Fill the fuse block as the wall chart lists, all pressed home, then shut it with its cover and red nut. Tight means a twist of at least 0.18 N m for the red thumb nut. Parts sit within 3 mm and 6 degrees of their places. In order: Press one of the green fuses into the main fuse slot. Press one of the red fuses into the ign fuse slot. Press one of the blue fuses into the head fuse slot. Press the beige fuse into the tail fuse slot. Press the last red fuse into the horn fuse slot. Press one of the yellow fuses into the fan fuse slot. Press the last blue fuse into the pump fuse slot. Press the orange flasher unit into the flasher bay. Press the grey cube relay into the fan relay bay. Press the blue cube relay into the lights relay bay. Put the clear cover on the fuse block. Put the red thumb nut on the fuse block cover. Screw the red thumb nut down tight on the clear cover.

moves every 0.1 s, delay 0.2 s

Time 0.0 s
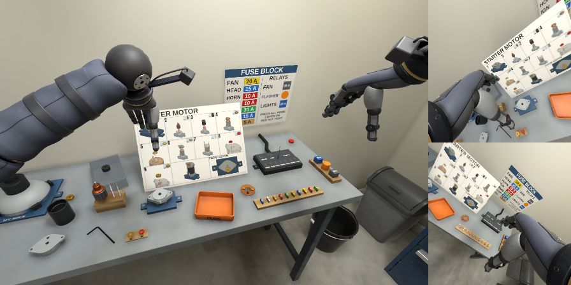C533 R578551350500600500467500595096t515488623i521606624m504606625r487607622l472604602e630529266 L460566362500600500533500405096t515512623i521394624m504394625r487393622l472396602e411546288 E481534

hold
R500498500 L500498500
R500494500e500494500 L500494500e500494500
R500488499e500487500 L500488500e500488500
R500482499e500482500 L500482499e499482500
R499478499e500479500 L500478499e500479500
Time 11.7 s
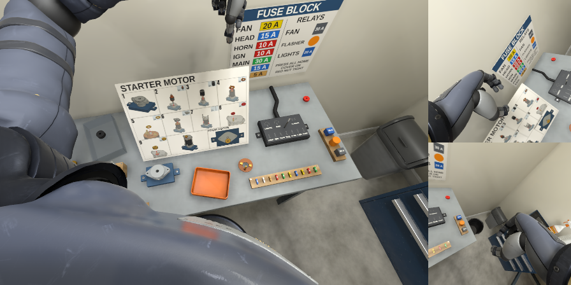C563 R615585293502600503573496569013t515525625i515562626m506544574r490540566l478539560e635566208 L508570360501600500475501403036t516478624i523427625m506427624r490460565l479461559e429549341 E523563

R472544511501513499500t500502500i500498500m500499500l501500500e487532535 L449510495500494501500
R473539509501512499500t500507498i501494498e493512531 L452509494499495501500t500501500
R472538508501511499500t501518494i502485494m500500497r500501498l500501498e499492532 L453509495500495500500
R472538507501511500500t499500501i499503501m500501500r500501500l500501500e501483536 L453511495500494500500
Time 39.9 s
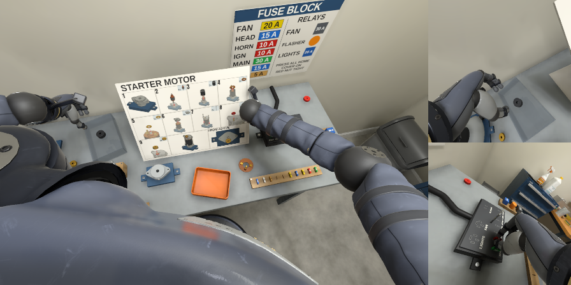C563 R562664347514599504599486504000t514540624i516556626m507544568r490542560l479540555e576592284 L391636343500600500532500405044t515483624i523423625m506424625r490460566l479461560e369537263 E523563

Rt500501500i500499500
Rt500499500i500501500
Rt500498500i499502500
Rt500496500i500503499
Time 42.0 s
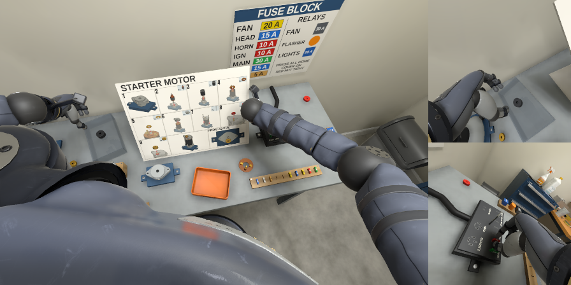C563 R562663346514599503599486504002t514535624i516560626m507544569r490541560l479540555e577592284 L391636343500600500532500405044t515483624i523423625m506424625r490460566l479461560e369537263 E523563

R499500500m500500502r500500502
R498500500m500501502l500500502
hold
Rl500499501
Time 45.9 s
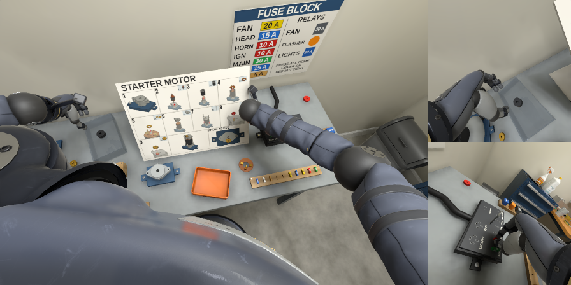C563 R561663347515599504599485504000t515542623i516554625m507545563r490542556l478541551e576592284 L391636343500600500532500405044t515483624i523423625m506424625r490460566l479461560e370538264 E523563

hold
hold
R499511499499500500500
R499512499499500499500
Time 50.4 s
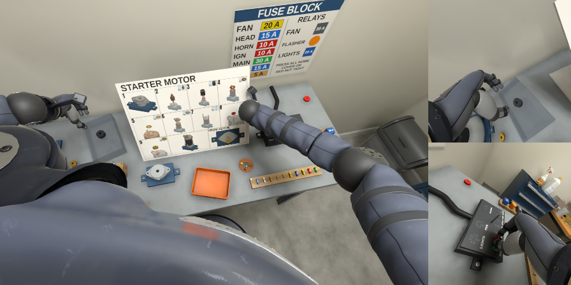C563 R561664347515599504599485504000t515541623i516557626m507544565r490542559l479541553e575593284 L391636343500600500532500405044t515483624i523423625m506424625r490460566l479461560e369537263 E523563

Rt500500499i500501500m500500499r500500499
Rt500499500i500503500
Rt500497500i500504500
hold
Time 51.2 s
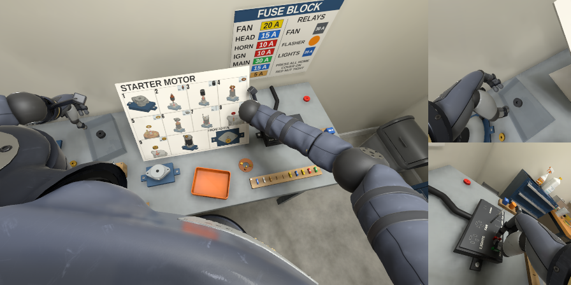C563 R561664347515599504599485504000t515539623i516561627m507544565r490542558l479540553e575593284 L391636343500600500532500405044t515483624i523423625m506424625r490460566l479461560e369537263 E523563

R500500500t500497500
R501498500t499496500
R501497500
R501497500e503496502
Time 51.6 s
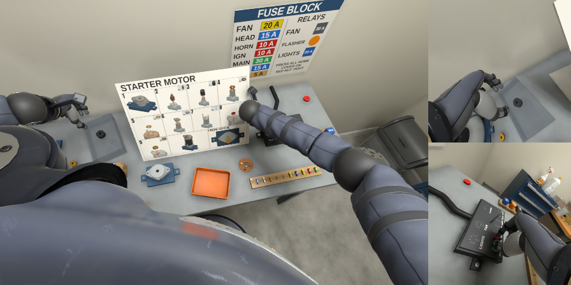C563 R561664347515599504599485504000t515538623i516561627m507544565r490542558l479540553e575593284 L391636343500600500532500405044t515483624i523423625m506424625r490460566l479461560e369537263 E523563

R501498499
hold
Rt500501500
R500499500t500502500
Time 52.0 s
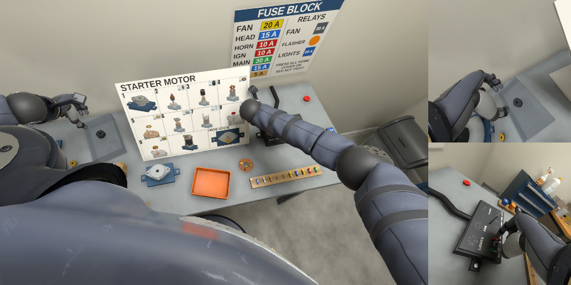C563 R562663346515599504599485504002t515535623i516561627m507544565r490542558l479540553e576592284 L391636343500600500532500405044t515483624i523423625m506424625r490460566l479461560e369537263 E523563

Ri499501499m500500501r500500501
Rt500500501i499500499m500501503r500500503l500499502
Rt500498501i499499499m500500504r500500504l501498503
Rm499500504l501498503
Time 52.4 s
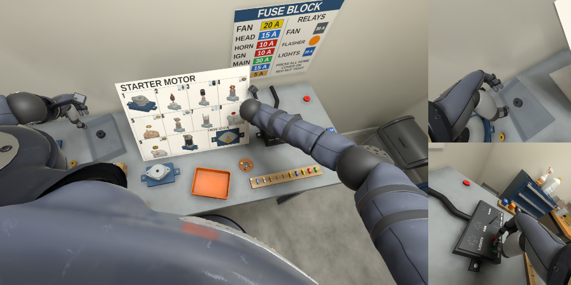C563 R562663346515599504599485504001t515537623i516561626m507544565r490542558l479540553e576592284 L391636343500600500532500405044t515483624i523423625m506424625r490460566l479461560e369537263 E523563

R500501500m499501504r500500502l501499502
R500501501i500499500m500500502r500500502l500500502
Rm500500502r500500502
Rt501499501m500500502r500500502
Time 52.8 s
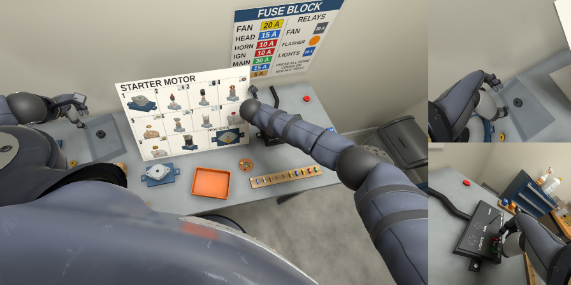C563 R562663346515599504599485504002t514535624i515561625m506544570r490541562l479538557e576592284 L391636343500600500532500405044t515483624i523423625m506424625r490460566l479461560e369537263 E523563

Rt501498501m500500502l500500501
Rr500499501
Rm500499501l500501501
Rt500498500r500499501
Rt500504500i501496500
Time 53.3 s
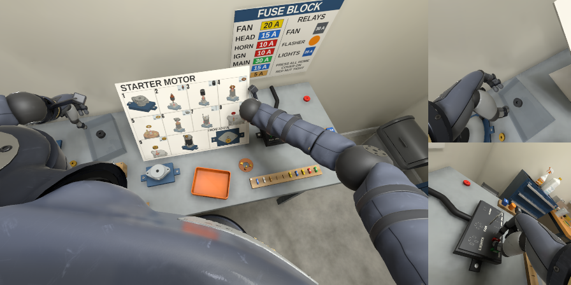C563 R562663347515599504599485504002t515535624i516560626m506544573r490541565l478538559e576592284 L391636343500600500532500405044t515483624i523423625m506424625r490460566l479461560e369537263 E523563

Rt500505500i501495500m500500501
Ri501495500
Rt500505500i500495500
Rt500505498i500494498
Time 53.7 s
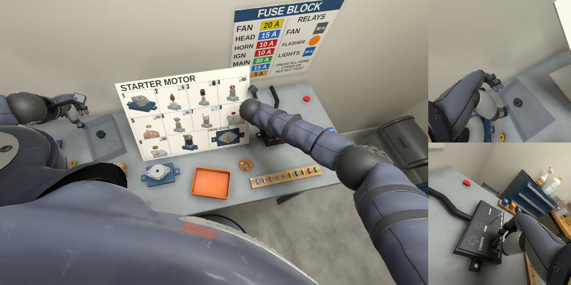C563 R562663347515599504599485504000t515538625i516556626m506544574r490540566l478539559e576592284 L391636343500600500532500405044t515483624i523423625m506424625r490460566l479461560e369537263 E523563

Rt501514494i502485493m500500497r500500498l501500498
Rt503523489i505477488r500500497
Rt503525488i505477488m500500497r500500497l501500497
Rt503525489m500500497r500500497
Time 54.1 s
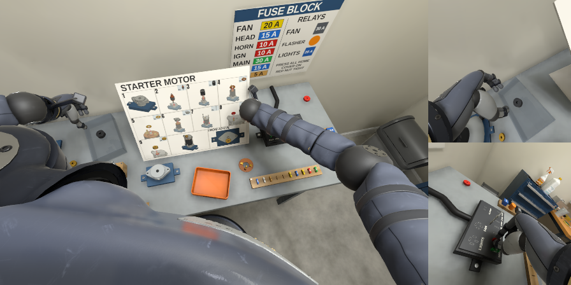C563 R562663347515599504599485504000t515539624i516554625m506544573r490540565l479539558e576592284 L391636343500600500532500405044t515483624i523423625m506424625r490460566l479461560e369537263 E523563

Rt503524489m500500497r500500497l500500498
Rm500500497r500500497l500500498
R500500499m500500497r500500497l500501498
R500501499
R500502498m500500497r500501497l500501498
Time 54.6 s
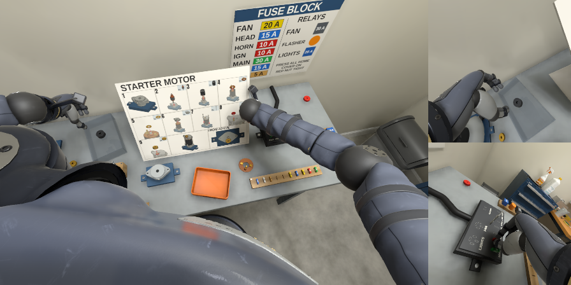C563 R562663347515599504599485504000t515540624i516554625m506544569r490540561l479539555e576592284 L391636343500600500532500405044t515483624i523423625m506424625r490460566l479461560e369537263 E523563

hold
Rm500500497l500501498
Rm500501498r499501499
hold
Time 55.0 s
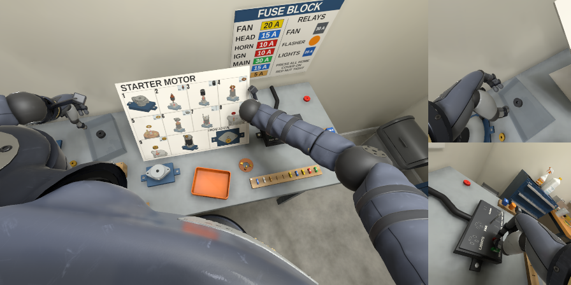C563 R562663347515599504599485504000t515540624i516554625m507544565r490541557l478541552e576592284 L391636343500600500532500405044t515483624i523423625m506424625r490460566l479461560e369537263 E523563

hold
R500502497502500501500t505534481i507467480r500502500
R500503496504500501500t507540476i509462474
R499503496504500501500t507540475r500501499
R499503496504500501500i509461473m500500499
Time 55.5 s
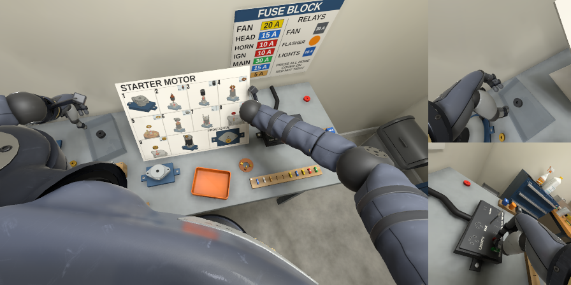C563 R562663346514599507599485504000t515541623i517554625m507545563r490542556l478542551e577592283 L391636343500600500532500405044t515483624i523423625m506424625r490460566l479461560e369537263 E523563

R499504496503500501500
R499506496
R499507496
R499508497499500500500t506538477i509460472
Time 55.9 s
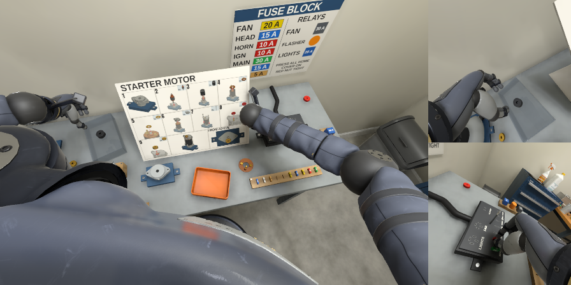C563 R561663346514598512599486503000t515542623i516555625m507545563r490543556l478541551e579593282 L391636343500600500532500405044t515483624i523423625m506424625r490460566l479461560e369537263 E523563

hold
R499508497499500500500
hold
hold
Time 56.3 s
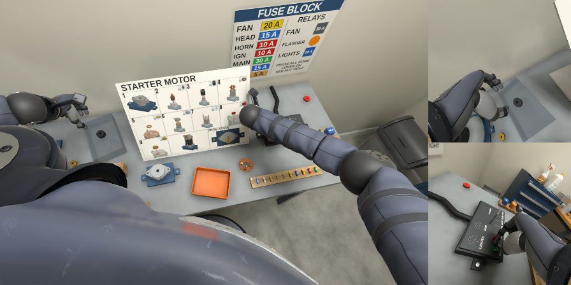C563 R561664346515598512599485503000t515543623i517555625m507545563r490543556l478541551e579594282 L391636343500600500532500405044t515483624i523423625m506424625r490460566l479461560e370537264 E523563

R499509497499500500500
R498510497499500499500t506536478
R498512496499500499500
R499513496499500499500t506537477
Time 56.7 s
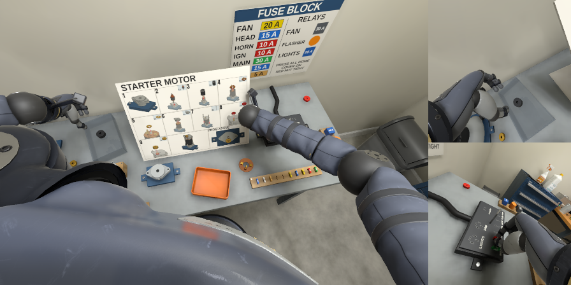C563 R561664347516598513599484503000t515544623i516556625m507545563r490543556l478541551e578594283 L391636343500600500532500405044t515483624i523423625m506424625r490460566l479461560e370537264 E523563

R499513497
R498512497499500500500
hold
hold
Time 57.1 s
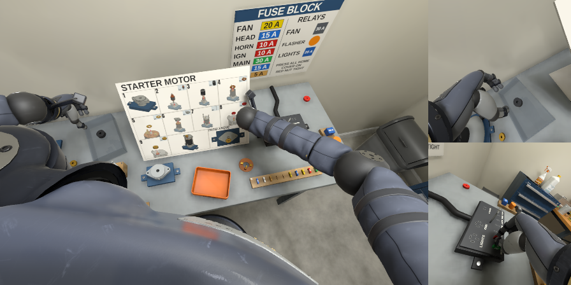C563 R561665346518597513598481502000t515546622i516558626m507545563r490543556l478541551e576594283 L391636343500600500532500405044t515483624i523423625m506424625r490460566l479461560e370538264 E523563

hold
R502507498498500502500t503518491i504474490
R504504499498500504500t500499500i500499500
R504502500498500504500t500499500i500502500
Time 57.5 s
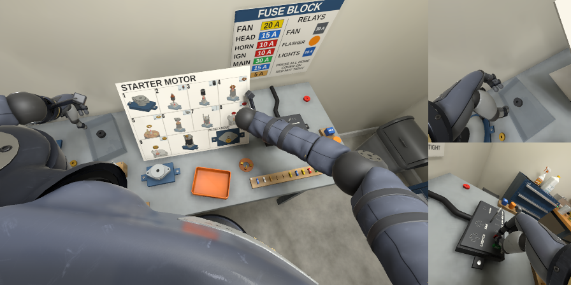C563 R561665346519597514598481502000t515548621i516560626m507545563r490543556l478541551e576595283 L391636343500600500532500405044t515483624i523423625m506424625r490460566l479461560e370537264 E523563

R504500500499500504500t500499500i500502500
R503500501
R503499501
R502493499t500501499i500499499
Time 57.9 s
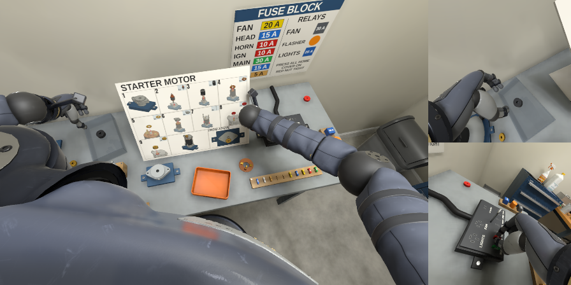C563 R561664346514598512599486503000t515544622i516562626m507545562r490543556l478541551e578594282 L391636343500600500532500405044t515483624i523423625m506424625r490460566l479461560e370537263 E523563

R503487495i500499500
R504488479t501503499i500499500e522497493
R503493461499500501500t500498500m500500502r500499502l500499501e529501485
R494498454498499501500t500494502i500499500m500499505r500499504l500499503e521507483
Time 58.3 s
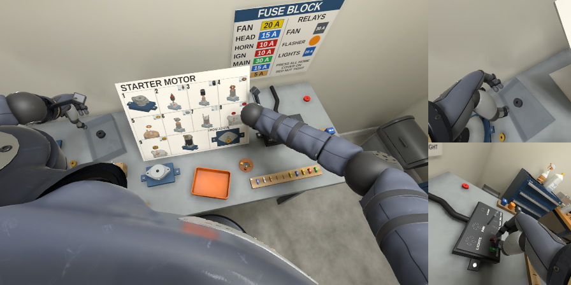C563 R562661344513598512599486503000t515544622i516561626m507545562r490543556l478541551e581593281 L391636343500600500532500405044t515483624i523423625m506424625r490460566l479461560e370537263 E523563

R483501454497499501500t500492502m500497506r500499503l500499503e509511485
R475503457496499501500t500494502i499499500m500499506r500499506l501499506e500512490
R471505460495499501500t500496501i499499499m500501504r500500504e496502501
R470505461495499502500m500501504r500500503l501499504e493490513
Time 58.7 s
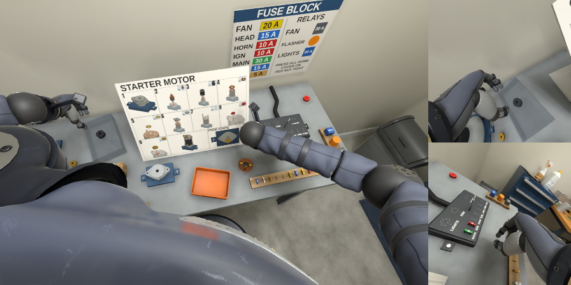C563 R557660325512599509599488504000t515538623i516560626m507543568r490541560l478540554e589596275 L391636343500600500532500405044t515483624i523423625m506424625r490460566l479461560e369537264 E523563

R472504461496499502500r500500502e491487516
R474507462496499501500t500499500m499500502e487493512
R477509467496499501500m499500502r500500502e485500507
R485513480r500499501e489504502
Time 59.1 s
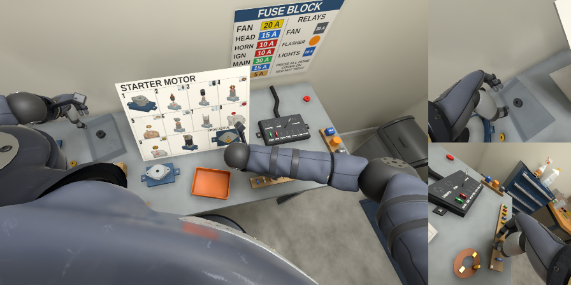C563 R547662309510599504599490507001t515536624i516559625m507544572r490541564l479539559e587594278 L391636343500600500532500405044t515483624i523423625m506424625r490460566l479461560e369537263 E523563

R494515492m500500501r500499501e493506499
R500511499
hold
hold
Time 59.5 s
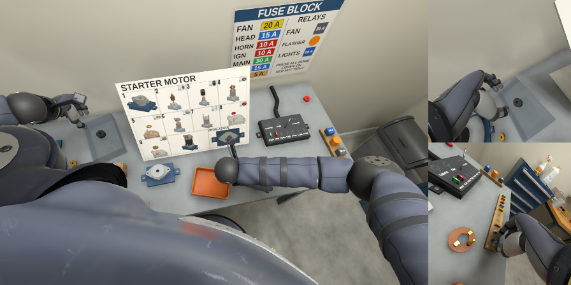C563 R540668300509600501599491508001t515535624i516559625m506544574r490540566l479539559e582595280 L391636343500600500532500405044t515483624i523423625m506424625r490460566l479461560e370537263 E523563

R500500500
hold
hold
hold
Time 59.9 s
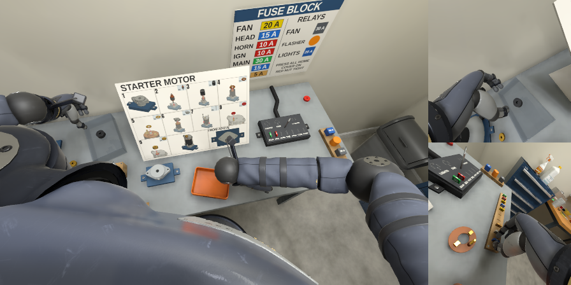C563 R540668300509600501599491508001t515535624i516559625m506544574r490540566l479539559e582595279 L391636343500600500532500405044t515483624i523423625m506424625r490460566l479461560e369537263 E523563

Rt500503500i500497500
Rt500504500i500496500
Rt500504500i500496500
Rt500504500i500496500
Rt501500500i500499500
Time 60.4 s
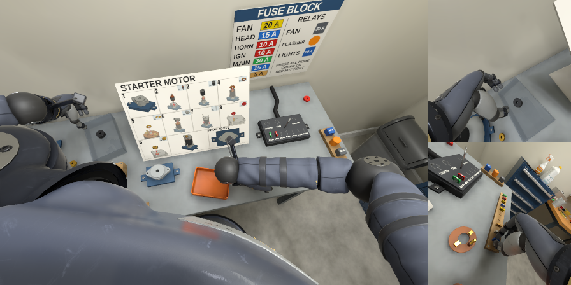C563 R540668300509600501599491508000t515538624i516557625m506544574r490540566l479539559e582595279 L391636343500600500532500405044t515483624i523423625m506424625r490460566l479461560e369537263 E523563

Rt501509497i502490496m500500498r500500499l500500499
Rt502518492i503481491m500500497r500500497l500500498
Rt503524489i505477489m500500497l501500497
Ri504479489m500500497r500500497
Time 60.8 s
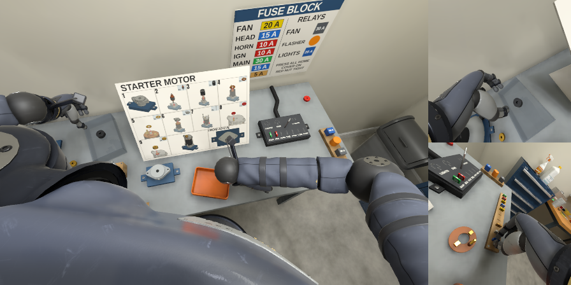C563 R540668300509600501599491508000t515538624i516555625m506544574r490540566l479539559e582595279 L391636343500600500532500405044t515483624i523423625m506424625r490460566l479461560e369537263 E523563

Ri504478489m500500497r500500497l501501497
Rt503523490m500500497r500500497
R500496500m500500497r500500497l500500498
R502491501m500500497r500501497l500500498
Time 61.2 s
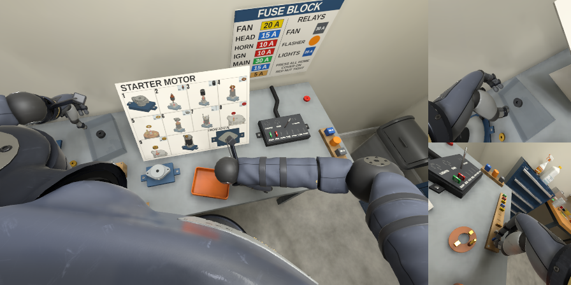C563 R540668300509600501599491508000t515540624i517553625m506544569r490540561l479540555e582595279 L391636343500600500532500405044t515483624i523423625m506424625r490460566l479461560e369537263 E523563

R507486508
R514483517m500500497r500501498l500501498
R523486527
R529491535e516479506
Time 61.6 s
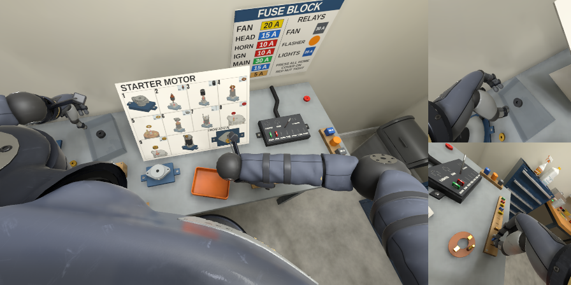C563 R542663302509600501599491508000t515540624i518553625m506544566r490541558l479540553e584593280 L391636343500600500532500405044t515483624i523423625m506424625r490460566l479461560e369537263 E523563

R532495538m500501498r499501499l500501499e514479506
R532495539e512482504
R532494539e511484503
R531494538t504523489r500502499e507486504
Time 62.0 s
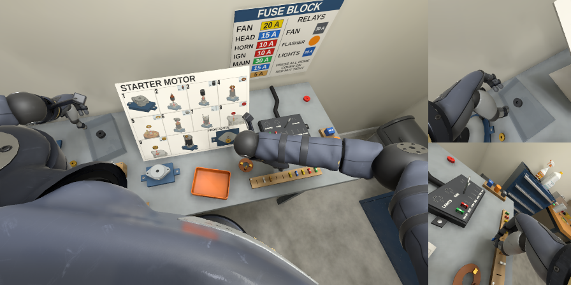C563 R555660317509600501599491508000t515540624i518553625m506545563r490542557l478541551e590585282 L391636343500600500532500405044t515483624i523423625m506424625r490460566l479461560e369537263 E523563

R528495538500500500500e502488505
R522497538e496492506
R510500536e486496509
R500502532
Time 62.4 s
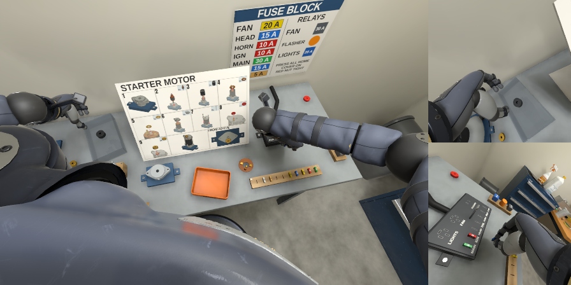C563 R567658335509600500599491508000t515540623i518554625m506545562r490543556l478541551e593579284 L391636343500600500532500405044t515483624i523423625m506424625r490460566l479461560e369537263 E523563

R496507523
R497511513
R499508505
R500504501
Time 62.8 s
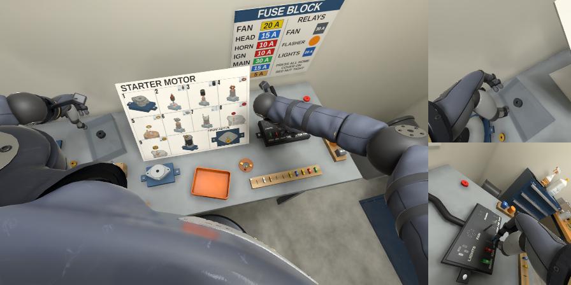C563 R568659346509600500599491508000t515540623i518554625m506545562r490543556l478541551e585579288 L391636343500600500532500405044t515483624i523423625m506424625r490460566l479461560e369538263 E523563

hold
hold
hold
hold
R499501499501505498500
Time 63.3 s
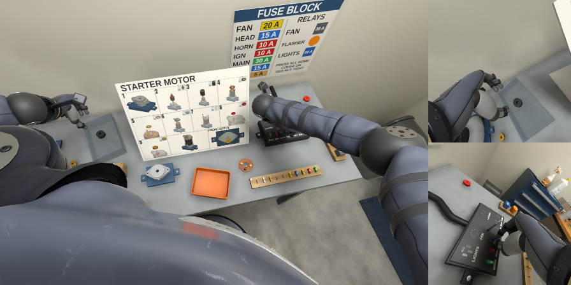C563 R568661348509600501599491508000t515540623i518554625m506545562r490543556l478541551e583581288 L391636343500600500532500405044t515483624i523423625m506424625r490460566l479461560e369538263 E523563

R499501498501510496500t505523490
R498501499501507497500
hold
R500502499
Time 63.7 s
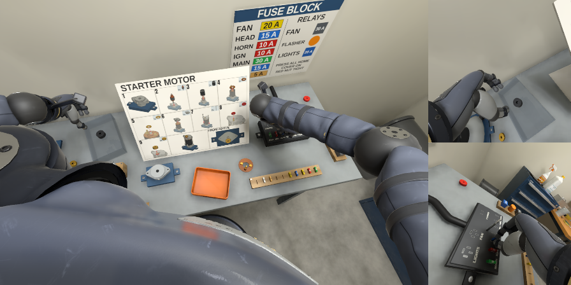C563 R568662347511599501599489503000t515540623i518554625m506545562r490543556l478541551e580582289 L391636343500600500532500405044t515483624i523423625m506424625r490460566l479461560e369538263 E523563

R501503499
R501504499
R500506500
R500507500
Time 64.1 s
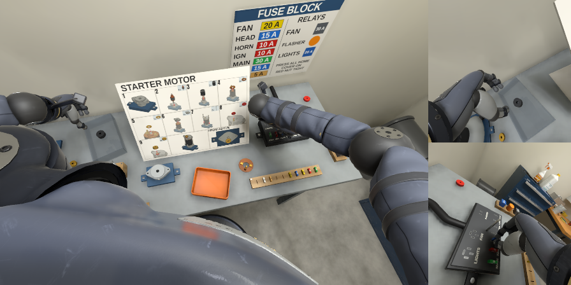C563 R568662347513599501599487499000t516540623i518553625m506545562r490543556l478541551e579582289 L391636343500600500532500405044t515483624i523423625m506424625r490460566l479461560e369538264 E523563

R500507500
R500507499
R501508497
R501508498
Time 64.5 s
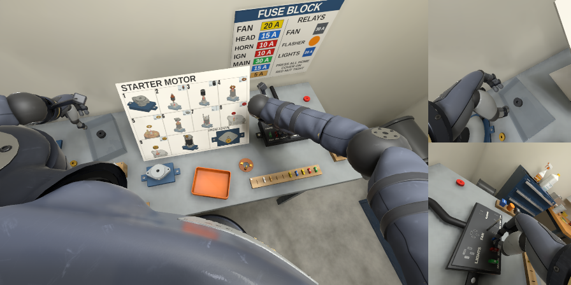C563 R568663348513599501599487499000t515540623i518554625m506545562r490543556l478541551e578583289 L391636343500600500532500405044t515483624i523423625m506424625r490460566l479461560e370538264 E523563

R500508500
hold
hold
hold
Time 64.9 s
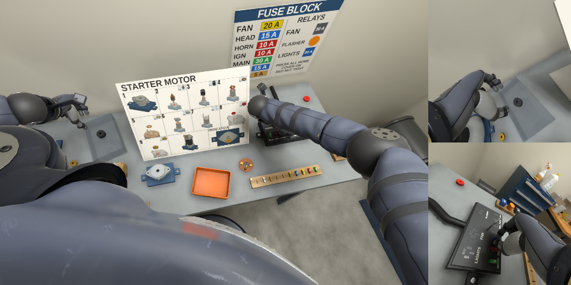C563 R568663348513599502599487499000t515540623i518554625m506545562r490543556l478541551e578583289 L391636343500600500532500405044t515483624i523423625m506424625r490460566l479461560e370538264 E523563

R499507499t508533482i506468481m500500501
R498508499t508539476i507463475
R497509499i508463474
R497510499499500500500t509539476
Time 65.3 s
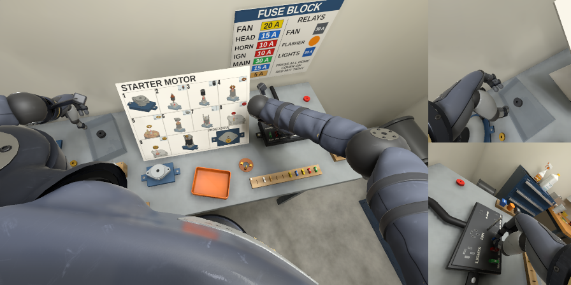C563 R568663348513599502599487499000t515540623i517553625m506545563r490543556l478541551e578583289 L391636343500600500532500405044t515483624i523423625m506424625r490460566l479461560e370538264 E523563

R497511498500500499500m500500499
R498512497500500499500t507537477i509461474e495512496
Re497513494
R499511498
